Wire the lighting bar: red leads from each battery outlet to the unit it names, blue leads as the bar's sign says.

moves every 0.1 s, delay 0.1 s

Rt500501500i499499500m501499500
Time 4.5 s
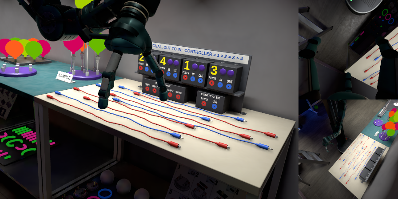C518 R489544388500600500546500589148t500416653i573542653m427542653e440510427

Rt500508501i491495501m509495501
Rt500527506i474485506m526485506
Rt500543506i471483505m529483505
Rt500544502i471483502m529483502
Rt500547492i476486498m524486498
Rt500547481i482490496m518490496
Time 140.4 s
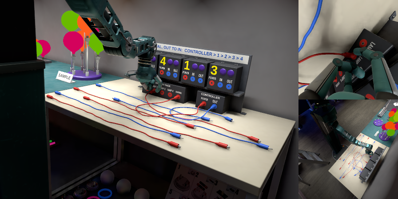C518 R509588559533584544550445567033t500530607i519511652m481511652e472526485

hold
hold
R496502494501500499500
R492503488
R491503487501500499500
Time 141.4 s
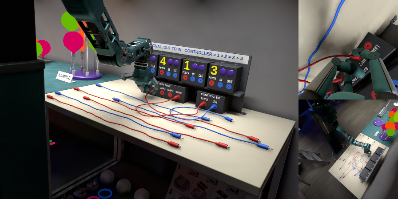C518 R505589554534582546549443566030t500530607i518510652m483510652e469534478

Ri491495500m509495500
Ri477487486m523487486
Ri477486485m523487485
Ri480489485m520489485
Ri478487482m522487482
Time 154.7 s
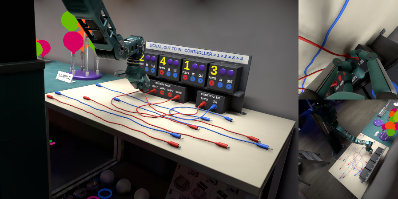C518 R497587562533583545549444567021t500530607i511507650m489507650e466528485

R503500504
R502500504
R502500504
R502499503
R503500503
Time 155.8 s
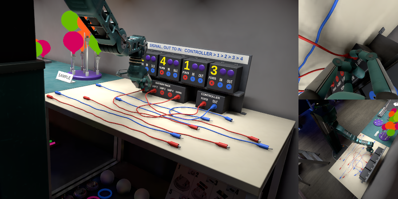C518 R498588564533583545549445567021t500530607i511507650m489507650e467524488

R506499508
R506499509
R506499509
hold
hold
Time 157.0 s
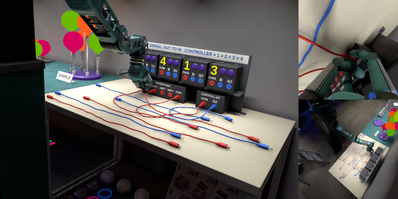C518 R499588565533584544549445568021t500530607i511506650m489507650e468522489

hold
Ri495497495m506497495
Ri513507499m487507499
Ri512507498m488507498
Ri514508499m486508499
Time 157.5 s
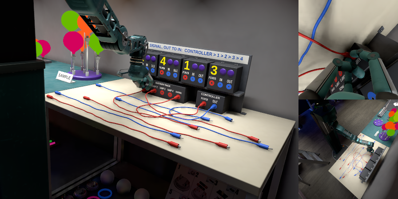C518 R499588566533583545549444567032t500530607i518511648m482511648e468521490

Ri502501502m498501502
Ri496498504m504498504
Ri494496504
Rm505497502
hold
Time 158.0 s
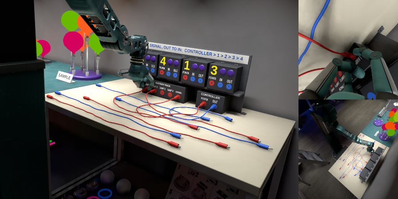C518 R499588566533583545549444567032t500530607i519511652m481511652e468521490

hold
hold
R495502493
R491505488501500499500
R491505487
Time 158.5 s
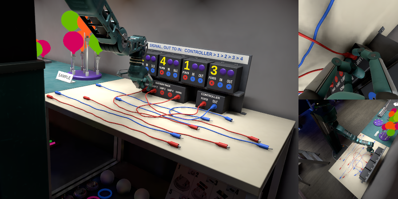C518 R497589563533583545549444567030t500530607i518510652m483510652e466526486

R494503491501500499500
hold
R499501499
hold
hold
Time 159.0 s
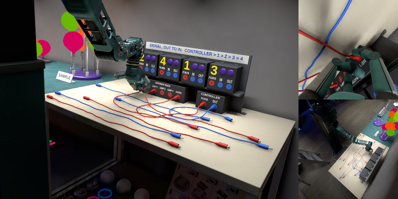C518 R496589561534582546548443566030t500530607i518510652m483510652e465530483

Ri491495501m509495501
Ri477487487m523487486
Ri476486485m523487485
Ri480489485m519489485
Ri477487482m522487482
hold
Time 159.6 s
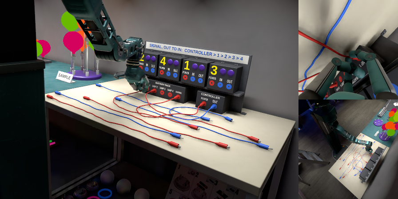C518 R496589561534582546548443566017t500530607i509505650m491505649e465530483

hold
hold
hold
R502499501
R503498503
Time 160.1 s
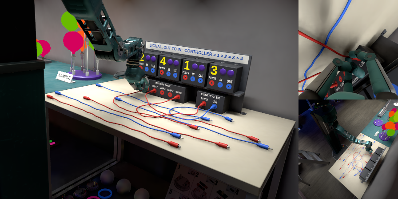C518 R496589561534582546548443567016t500530607i509505649m492505649e465530484

R504496505
R505496507
R506496508
R507496510
R508496512
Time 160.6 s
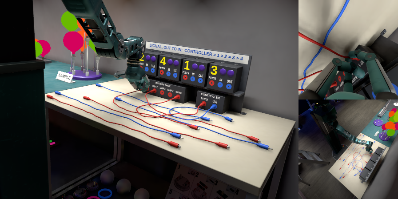C518 R496588562533583545549444567015t500530607i508504648m493504648e466527486

R509497512
R509497512
hold
hold
R507497509
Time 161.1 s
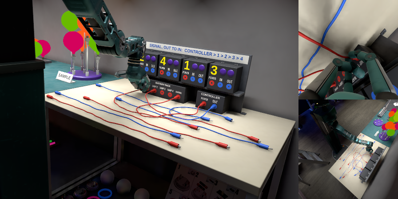C518 R497589563533583544549445568015t500530607i508504648m493504647e466526487

R504498504
R500500500
R500500499
hold
hold
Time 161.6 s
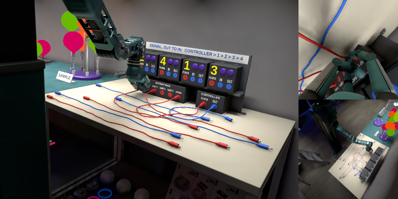C518 R497589562534582546548443566016t500530607i508505649m492504648e466529485

Ri494497495m504497496
Ri512507498m488507498
hold
Ri512507498m488507498
Ri509505502m491505503
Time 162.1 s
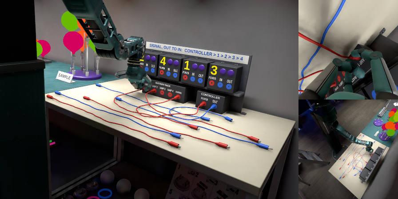C518 R497589562534582546548443566032t500530607i519511647m482511646e466529485

Ri502501504m497501505
Ri498499505m502499505
Rm504498503
Ri497498502m503498502
hold
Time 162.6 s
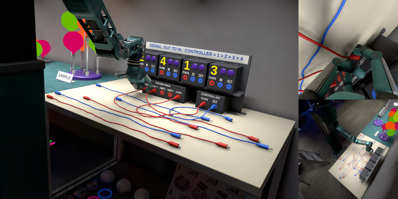C518 R497589562534582546548443566033t500530607i520511652m481511652e466529485

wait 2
R500498500
R500491500e500492499
R500482500e500484499
R500477500e500479499
R500477499e500479499
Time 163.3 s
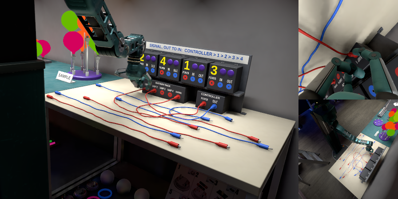C518 R497583562534582546548443566032t500530607i519511652m481511652e465523485

R500481500e500479500
R500488500e500483500
hold
hold
hold
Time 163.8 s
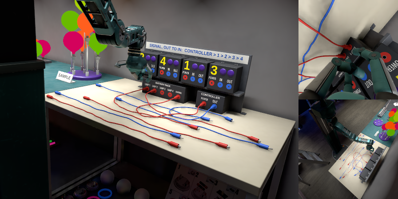C518 R497577562534582546548443566032t500530607i519511652m481511652e465517485

hold
hold
R489496490
R478493480501499500500
R475494478501493500500
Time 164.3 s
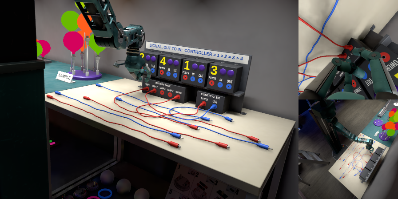C518 R492575558534582547548443566032t500530607i519511652m481511652e463522480

R477496483502487499500
R479499488502483499500
R480502491502482499500
R483502493502482499500
R486501494503482499500
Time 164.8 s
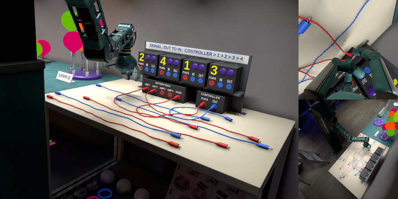C518 R481575552520579557526439575032t500530607i519511652m481511652e458531470

R487501494503482498500
R486501493503482498500
R484501492502482498500
R484501491502482498500
R484501490502482498500
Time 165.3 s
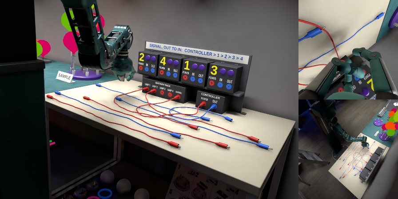C518 R472575549502576565498435576032t500530607i519511652m481511652e455536463

R484500489502482498500
R483500489502482497500
R483500488502482497500
R482500487501482497500
R482500487501482498500
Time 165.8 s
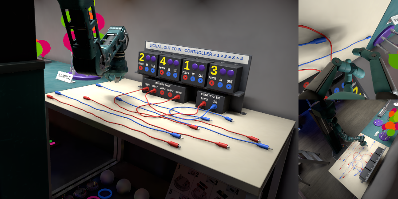C518 R462575543484574565470434569032t500530607i519511652m481511652e453540456

R482500486501482498500
R482499485500482497500
R482499486500482497500
R483500488500481498500
R484502488499481498500
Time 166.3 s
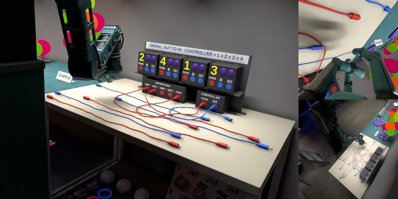C518 R452575535466575556446435554032t500530607i519511652m481511652e451542451

R485504489498482498500
R483508489497485499500
R481512488496488500500
R480517488494493500500
R481520489492498501500
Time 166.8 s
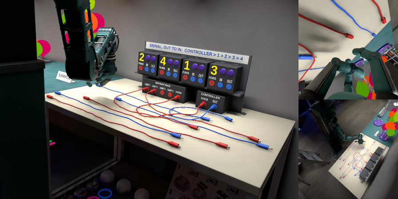C518 R442580529455579541433439543032t500530607i519511652m481511652e449542450

R485518491492500501500
R491513495493501501500
R497507498
hold
hold
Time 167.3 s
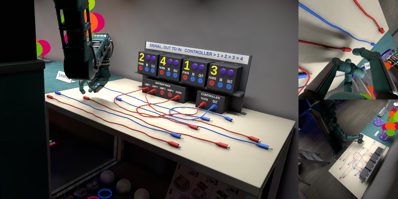C518 R438586526454582534434443549032t500530607i519511652m481511652e448542451

hold
R500508500
R499515500
R499517500
R500513500500501500500
R500508499
